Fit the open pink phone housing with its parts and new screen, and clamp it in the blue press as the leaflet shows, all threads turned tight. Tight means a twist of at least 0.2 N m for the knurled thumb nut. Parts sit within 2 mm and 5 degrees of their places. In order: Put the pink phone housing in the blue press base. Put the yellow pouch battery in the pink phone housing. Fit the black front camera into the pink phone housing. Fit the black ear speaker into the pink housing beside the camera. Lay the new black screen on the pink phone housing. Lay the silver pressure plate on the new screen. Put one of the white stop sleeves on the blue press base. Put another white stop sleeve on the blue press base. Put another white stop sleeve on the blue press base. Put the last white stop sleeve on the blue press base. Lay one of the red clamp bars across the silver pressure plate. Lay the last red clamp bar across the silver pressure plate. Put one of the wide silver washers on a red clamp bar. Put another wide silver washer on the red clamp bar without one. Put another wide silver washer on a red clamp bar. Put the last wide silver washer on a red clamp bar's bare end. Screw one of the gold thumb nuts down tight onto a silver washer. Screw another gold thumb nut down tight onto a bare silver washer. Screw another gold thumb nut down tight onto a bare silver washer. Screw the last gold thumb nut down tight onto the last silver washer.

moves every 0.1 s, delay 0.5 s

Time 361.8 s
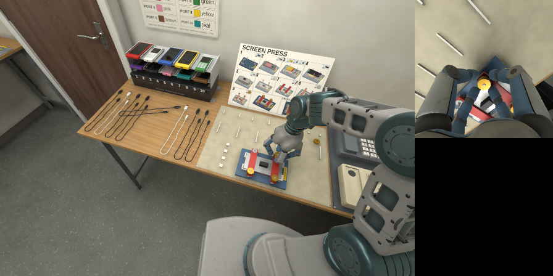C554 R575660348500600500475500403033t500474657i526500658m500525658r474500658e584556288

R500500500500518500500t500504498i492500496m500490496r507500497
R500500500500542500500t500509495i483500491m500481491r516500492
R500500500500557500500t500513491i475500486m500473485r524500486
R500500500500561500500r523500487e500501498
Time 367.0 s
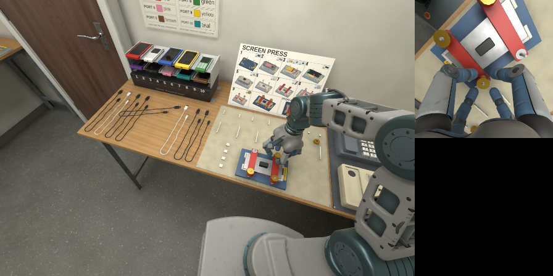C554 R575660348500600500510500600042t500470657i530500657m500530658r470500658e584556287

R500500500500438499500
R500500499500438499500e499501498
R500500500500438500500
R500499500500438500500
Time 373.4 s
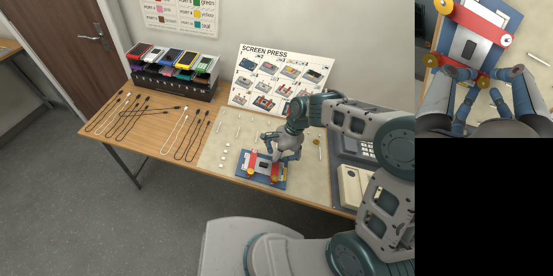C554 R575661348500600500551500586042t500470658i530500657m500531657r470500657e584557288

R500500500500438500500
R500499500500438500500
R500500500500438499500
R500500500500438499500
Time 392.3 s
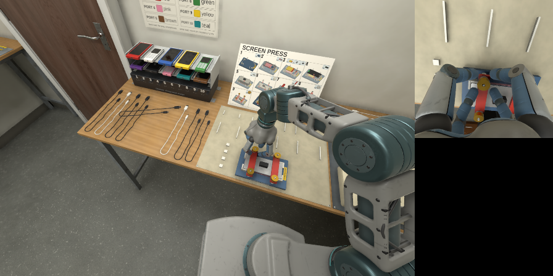C554 R553661355500600500556500417042t500470657i530500657m500531658r470500658e574566293

R500500500500438500500e500499501
R500499500500438500500
R500500500500438500500
R500500500500438500500
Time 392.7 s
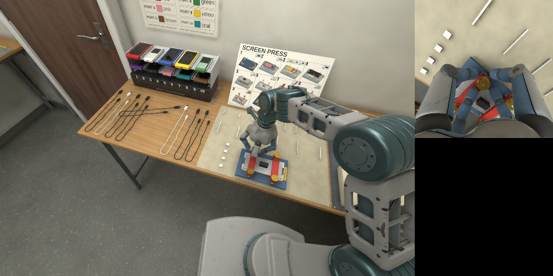C554 R553661355500600500597500474042t500470657i530500657m500530658r470500658e574566293

R500500500500438500500e500500501
R500500500500438500500
R500500500500438500500
R500500500500438499500
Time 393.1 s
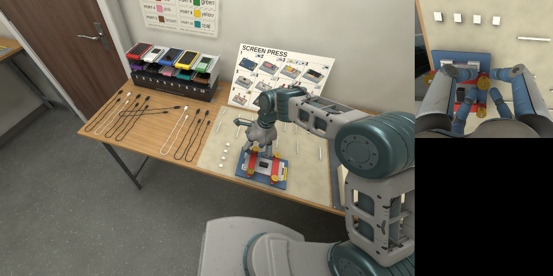C554 R553660355500600500581500559042t500470657i530500657m500530658r470500658e574565293

R500500500500438499500
R500500500500438500500e500501501
R500500500500438500500
R500500499500438500500
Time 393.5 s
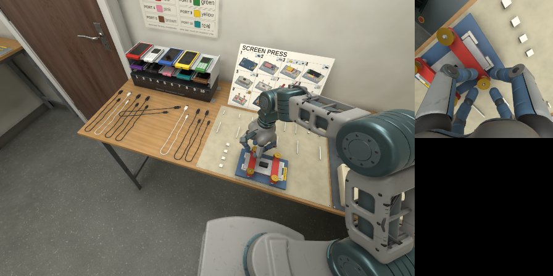C554 R553661355500600500504500600042t500470657i530500657m500530658r470500658e574564294

R499500500500438499500
R500500500500439499500
R500500500500439500500e500500500
R500500500500438500500
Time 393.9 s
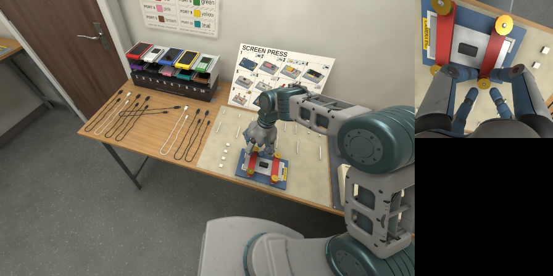C554 R553661355500600500424500565042t500470657i530500657m500530658r470500658e575563294

R500500500500438500500
R500499500500438500500
R500500500500438500500t500505500i496500500m500495500r506500500
R500500500501438500500e500500498
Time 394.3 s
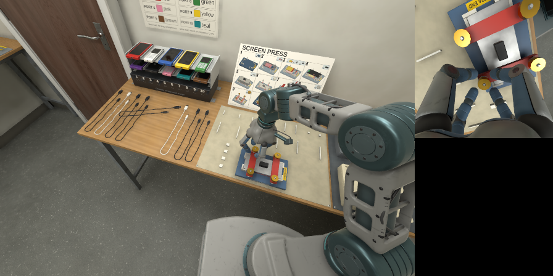C554 R553660355500600500402500482042t500470657i530500657m500530658r470500658e575561295

R500500500501445500500t500505500i496500500m500495500r506500500
R500500499500468500500t500505500i495500500m500495500r506500500
R500500500500489500500t500505500m500495500r506500500
Rt500505500i495500500m500495500r506500500
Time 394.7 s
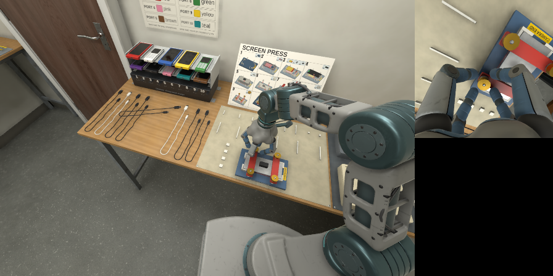C554 R553661355500600499453499412041t500470657i530500657m500530658r470500658e575561296

Rt500505500i495500500m500495500r506500500
Rt500501500i495500500m500495500r501500499
R500500500500518500500t500502499i499500499m500498499r504500498
R500500500500542500500t500507497i491500496m500489495r513500494
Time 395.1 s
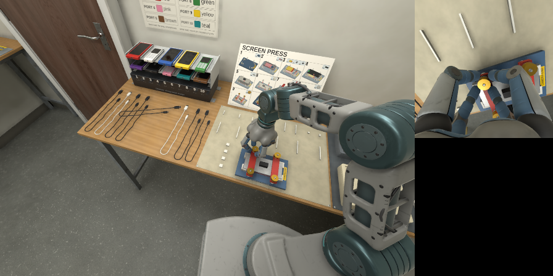C554 R553661355500600500513500401028t500477657i524500657m500524658r477500658e575561296

R500500500500557500500t500513494i483500491m500482490r521500490
R500500500500561500500t500516492i478500488m500476487r525500486e499504499
R500500500500562500500m500477487
R500499500500562500500
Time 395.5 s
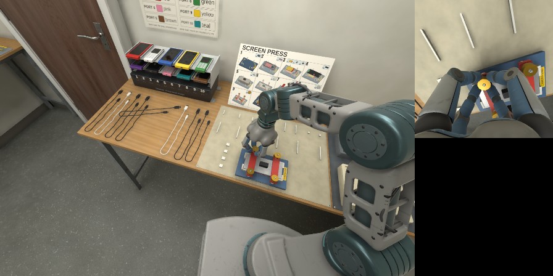C554 R553660355500600500511500401023t500480658i521500658m500521659r479500659e575561296

R500500500499562500500
R500499500500562500500e499503500
R500499500500561500500
R500499500500561500500
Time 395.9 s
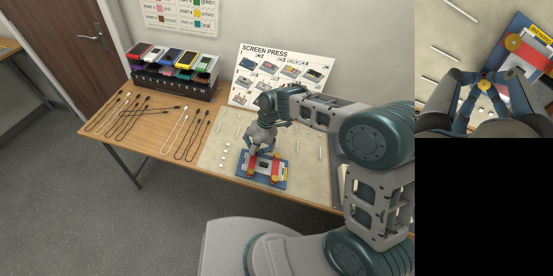C554 R553661355500600500436500423020t500481657i520500657m500520657r481500658e575561295

R500499500500562500500
R500499500500562500500e500503497
R500499501500561501500
R500499501500561501500
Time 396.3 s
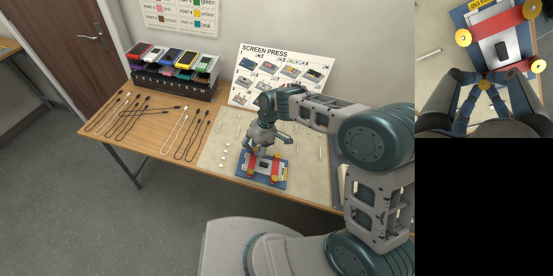C554 R553661355500600500400500502020t500482657i520500657m500520657r481500658e575562295

R500499501500562500500
R500499501500562500500e500503497
R500499501501562500500
R500499501501562500500
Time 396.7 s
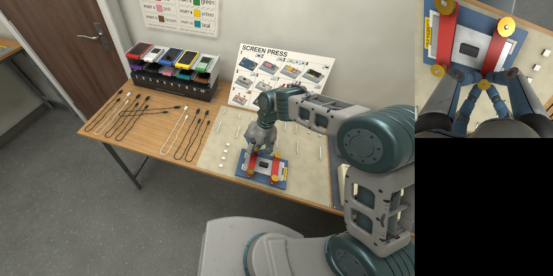C554 R553661355500600500438500579020t500481657i520500657m500520657r481500658e574562295

R500499501500562500500
R500499501500561500500e499505498
R500499501501561500500
R500499501501562500500
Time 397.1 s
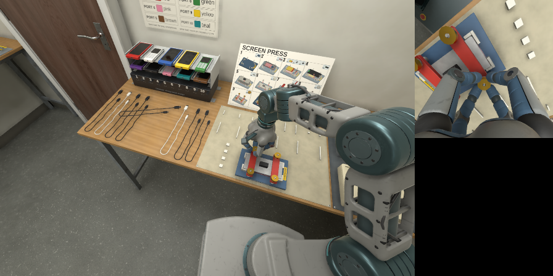C554 R553661355500600499522500598020t500481657i520500657m500519657r481500658e574563294

R501499501500562500500
R501499501500562500500
R501499501501562500500e499504496
R501499501501561500500t500513493i481500490m500480489r521500489
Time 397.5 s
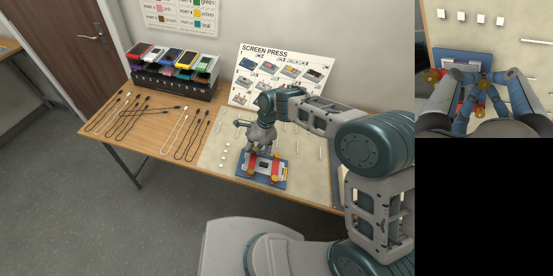C554 R553661355500600499590500544020t500481657i519500657m500520657r481500658e574564294

R501499501501546500500t500506497i491500496m500491496r510500496
R501499501500525500500t500499500i501500500m500501500r499500500
R501499500500510500500t500497500i503500500m500502500r498500500
Rt500496500i505500500m500504500r496500500
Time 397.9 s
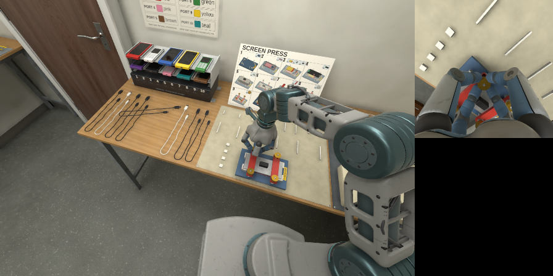C554 R553661355500600499591500458019t500481657i519500657m500520657r481500658e574565293

Rt500490500i511500500m500510500r490500499
R500500500i508500500m500508499r489500498
Rm500505500r493500499
R500500500500497500500t500498500i501500500r498500500
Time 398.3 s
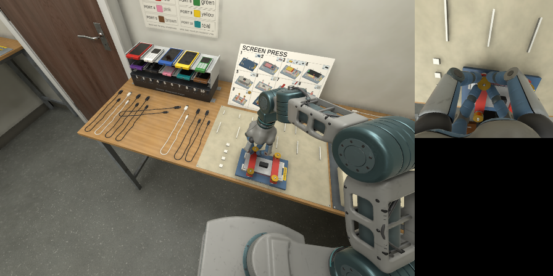C554 R553661355500600500555500417023t500480658i521500657m500521658r479500659e574566293

R500500500500477500500
R500500500500454500500
R500500500500441500500e501498500
R499499500500438500500
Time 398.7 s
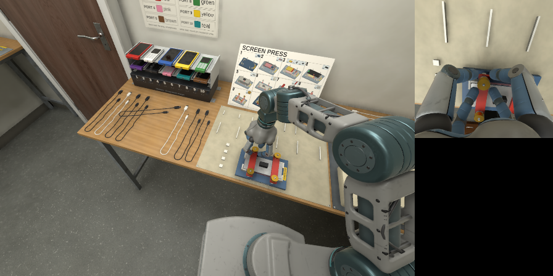C554 R553661355500600500554500416040t500471658i529500657m500529657r470500657e574566292

R500500499500438500500
R500500500500438500500e500499501
R500500500500438500500
R500500500500438500500
